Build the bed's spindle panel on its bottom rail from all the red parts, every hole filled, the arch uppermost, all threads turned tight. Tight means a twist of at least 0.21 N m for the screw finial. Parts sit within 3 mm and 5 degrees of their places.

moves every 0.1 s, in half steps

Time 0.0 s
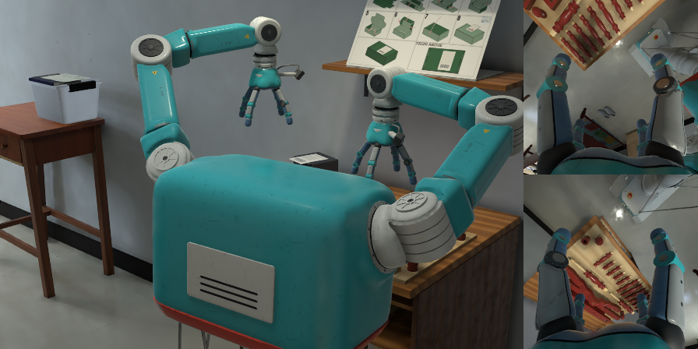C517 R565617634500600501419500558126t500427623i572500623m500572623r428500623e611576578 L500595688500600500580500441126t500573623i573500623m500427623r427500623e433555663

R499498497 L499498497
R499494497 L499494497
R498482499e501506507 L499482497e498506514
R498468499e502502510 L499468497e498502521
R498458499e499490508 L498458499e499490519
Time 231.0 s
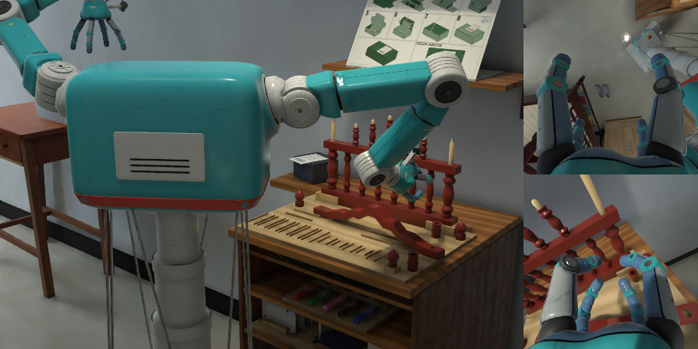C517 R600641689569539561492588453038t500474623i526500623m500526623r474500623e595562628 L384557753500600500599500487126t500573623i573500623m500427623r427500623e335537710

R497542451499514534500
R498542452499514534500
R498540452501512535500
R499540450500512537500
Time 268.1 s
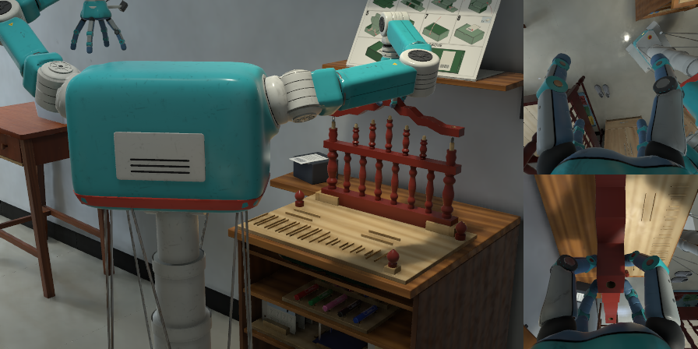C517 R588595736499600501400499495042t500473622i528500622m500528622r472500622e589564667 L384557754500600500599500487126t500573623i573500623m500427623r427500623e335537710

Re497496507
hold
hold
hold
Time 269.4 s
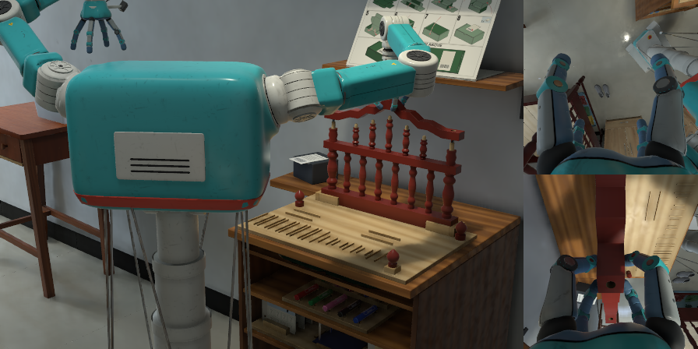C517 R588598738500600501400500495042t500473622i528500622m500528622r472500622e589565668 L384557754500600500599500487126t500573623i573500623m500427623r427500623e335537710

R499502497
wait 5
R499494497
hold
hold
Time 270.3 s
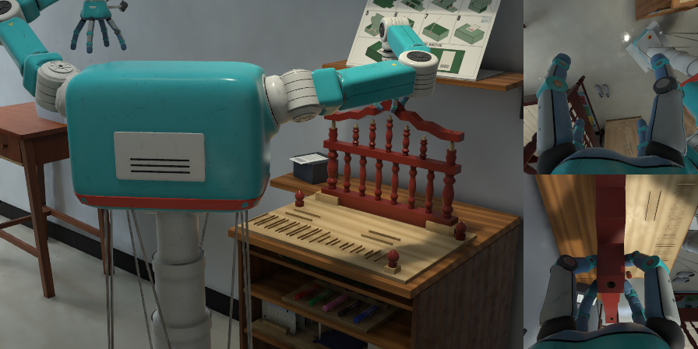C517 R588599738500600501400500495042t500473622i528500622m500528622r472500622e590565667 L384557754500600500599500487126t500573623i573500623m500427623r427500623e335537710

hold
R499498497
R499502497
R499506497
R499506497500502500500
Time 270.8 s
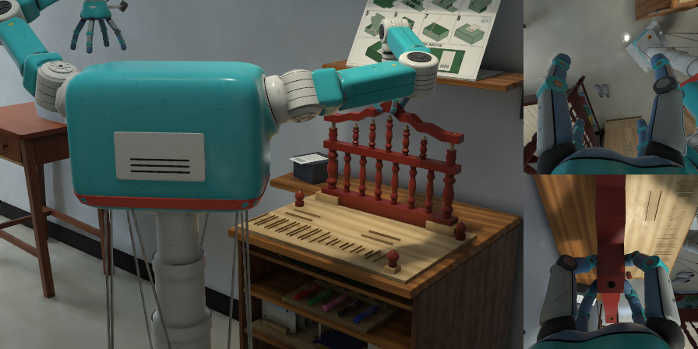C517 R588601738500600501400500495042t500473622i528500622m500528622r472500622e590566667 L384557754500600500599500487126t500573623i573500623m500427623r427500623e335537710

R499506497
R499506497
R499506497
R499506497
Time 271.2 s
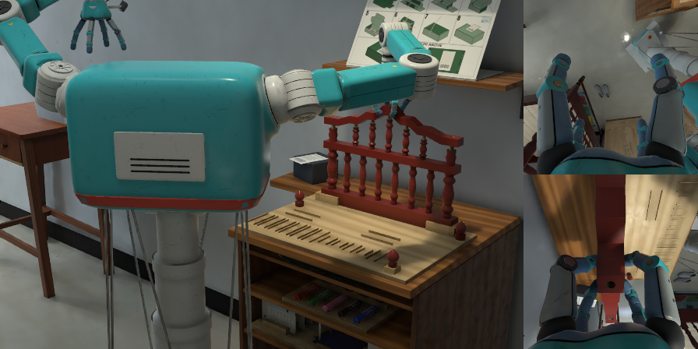C517 R588603738500600501400500496042t500473622i528500622m500528622r472500622e590566667 L384557754500600500599500487126t500573623i573500623m500427623r427500623e335537710

R501504498
R501504498
R499504497
R499506497
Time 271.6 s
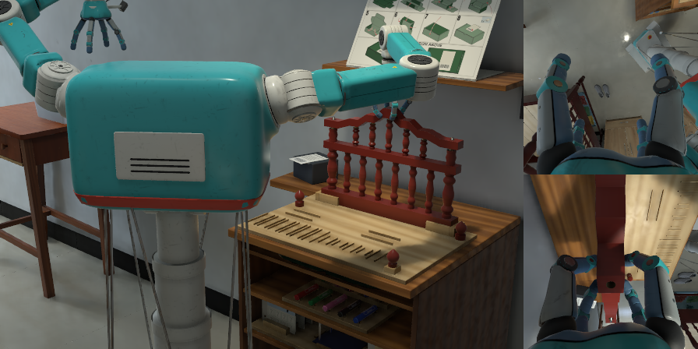C517 R588605738500600501400500496042t500473622i528500622m500528622r472500622e590567667 L384557754500600500599500487126t500573623i573500623m500427623r427500623e335537710

R499506497
R499506497
R499504497
hold
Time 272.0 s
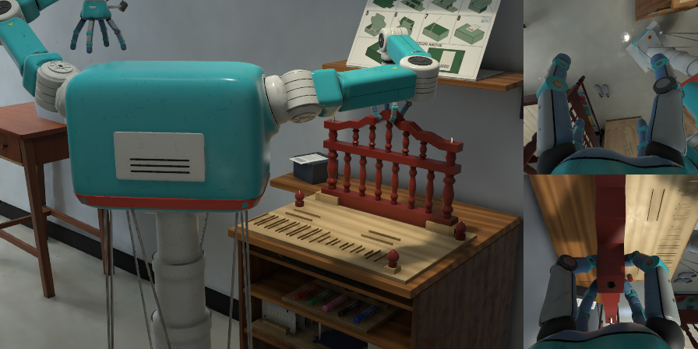C517 R588606738500600501400500496042t500473622i528500622m500528622r472500622e590568666 L384557753500600500599500487126t500573623i573500623m500427623r427500623e335537710

R501496498
R500496500
hold
hold
R499496497
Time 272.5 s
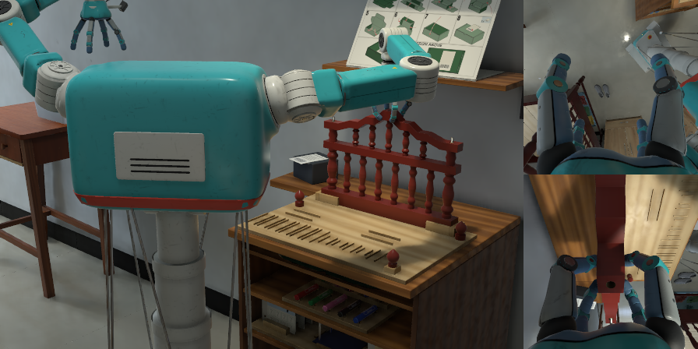C517 R588606738500600501400500496042t500473622i528500622m500528622r472500622e590568666 L384557754500600500599500487126t500573623i573500623m500427623r427500623e335537710

hold
Rt500516493i477500490m501478490r522500490
Rt500504499i494500499m500494499r506500499
Rt500499500i501500500m500501500r499500500
Rt500498500i502500500m500502500r498500500
Rt500497500i503500500m500503500r497500500
Rt500495500i505500500m500505500r495500500
Rt500491500i509500500m500509500r491500500
Rr491500500
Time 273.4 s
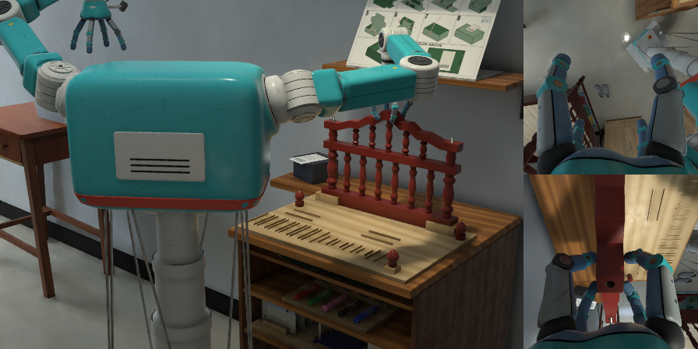C517 R588606738500600501400500496055t500465623i534500623m500534623r466500623e590568666 L384557754500600500599500487126t500573623i573500623m500427623r427500623e335537710

Rt500496500i505500500m500505500r495500500
hold
hold
hold
R501478498t500505500i494500500m500495500r506500500
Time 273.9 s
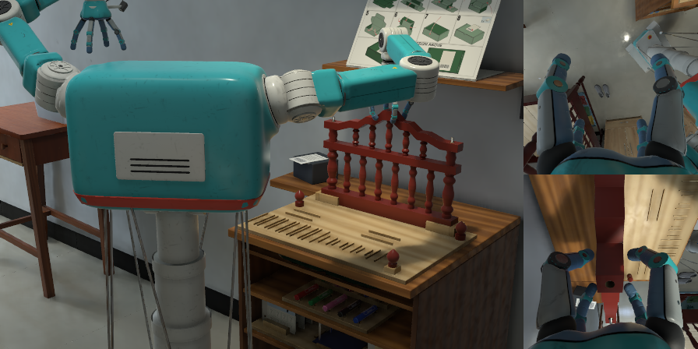C517 R588606738500600501400500496064t500461623i539500623m500539623r461500623e590568666 L384557754500600500599500487126t500573623i573500623m500427623r427500623e335537710

R504456495500498500500t500504500i498500500m500498500r503500500
R526446480500494500500t500507499i489500498m500489498r511500498
R550452462500488500500t500502500i497500500m500498500r503500500
R572466446500484500500t500504500i496500500m500496500r504500500
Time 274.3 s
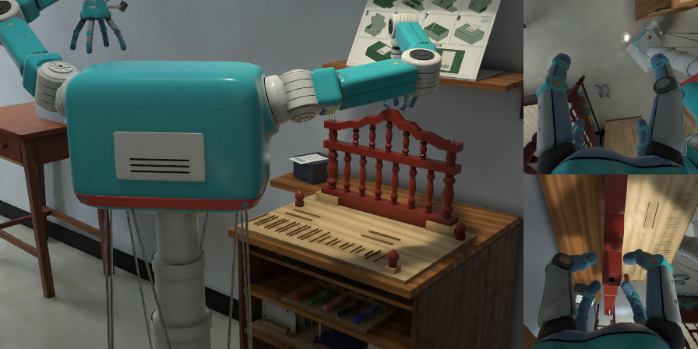C517 R596596733500600501401500489052t500467623i532500622m500532622r468500622e591564664 L384557754500600500599500487126t500573623i573500623m500427623r427500623e335537710

R580486432500480500500t500503501i497500501m500498501r503500501
R566506419500478500500t500504501m500497501
R544526410500476500500t500503500m500496500
R514542408500474500500t500510497i486500496m500486496r513500496
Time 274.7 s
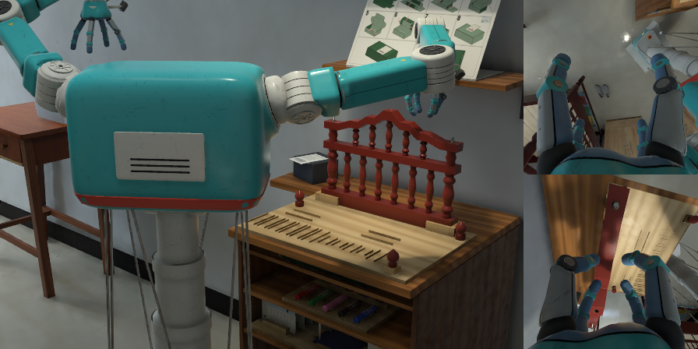C517 R608598718500600501403500475046t500471623i529500623m500530623r471500623e594559647 L384557754500600500599500487126t500573623i573500623m500427623r427500623e335537710

R490552409500476500500t500501500i499500500m500498500r501500500
R473558413500478500500
R463562417500480500500
R460564418499480502500
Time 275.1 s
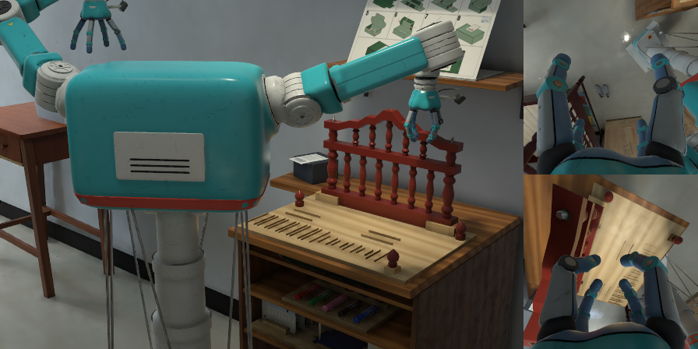C517 R602613697500600501410501457042t500472623i527500623m500527623r473500623e590544628 L384557753500600500599500487126t500573623i573500623m500427623r427500623e335537710

R462564419499480502500e469446459
R464562420500480500500
R463562422500480500500
R462564419500482500500
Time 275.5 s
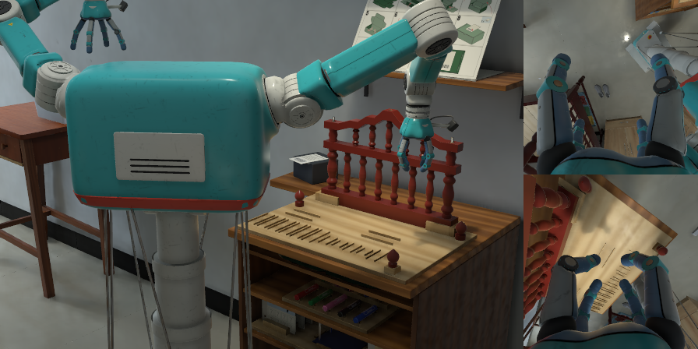C517 R594628680500600500417500444042t500472623i528500623m500528623r472500623e584534621 L384557753500600500599500487126t500573623i573500623m500427623r427500623e336537710

R462564419500482500500
R462562419500480500500
R464564420500480500500
R464564420500480500500
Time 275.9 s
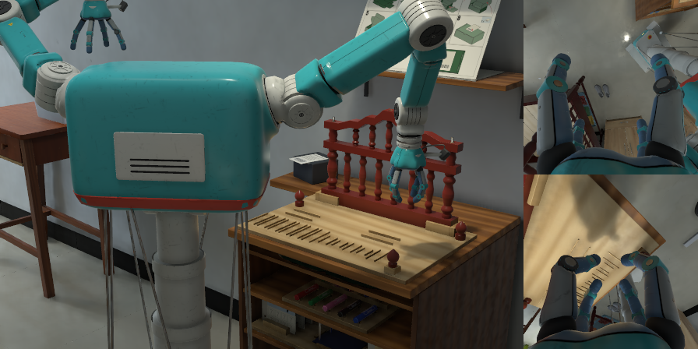C517 R586640665500600501425500434042t500472623i528500623m500528623r472500623e581530620 L384557753500600500599500487126t500573623i573500623m500427623r427500623e336537710

R464564420500480500500
R465560423500480500500
R465556427500482500500
R468550437500484500500
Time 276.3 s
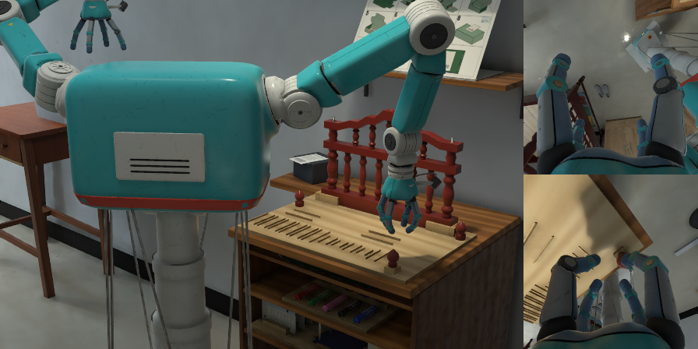C517 R578656647500600501437500423042t500472623i528500623m500528623r472500623e583533622 L384557753500600500599500487126t500573623i573500623m500427623r427500623e335537710

R474542448500486500500
R486522470
R496506490
hold
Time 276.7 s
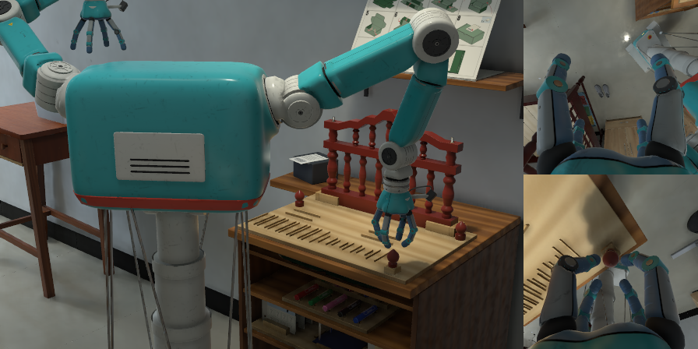C517 R575660642500600501440501420042t500472623i528500623m500528623r472500623e586537621 L384557753500600500599500487126t500573623i573500623m500427623r427500623e335537710

hold
hold
hold
R502498501
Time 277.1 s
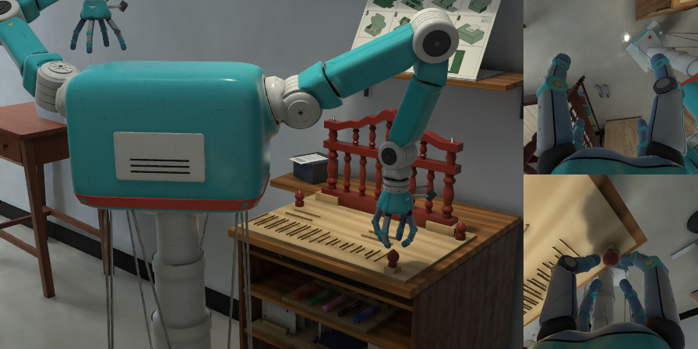C517 R575660642500600501440501420042t500472623i528500623m500528623r472500623e586538621 L384557753500600500599500487126t500573623i573500623m500427623r427500623e335537710

hold
hold
hold
R501514498
